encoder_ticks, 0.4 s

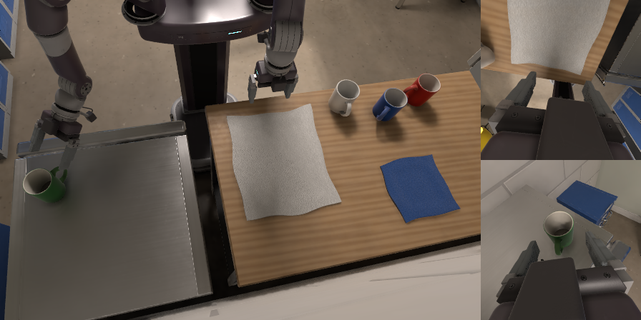R joints 41 29 45 99 1 -48 -1, 429 -510 127, 61 -54 -58, -66 -75 1, 94. L joints -12 17 10 115 0 38 12, 396 119 239, 0 0 -100, 0 -100 0, 94. Torso joints 801. Camera 875 -119 987, -37 14 -92, 20 98 7
2513,2381,2564,3171,2055,1503,2041,94,1915,2237,2158,3361,2047,2485,2181,94,801

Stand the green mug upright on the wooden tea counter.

2513,2417,2553,3131,2051,1517,2048,94,1915,2240,2159,3359,2047,2482,2182,94,802
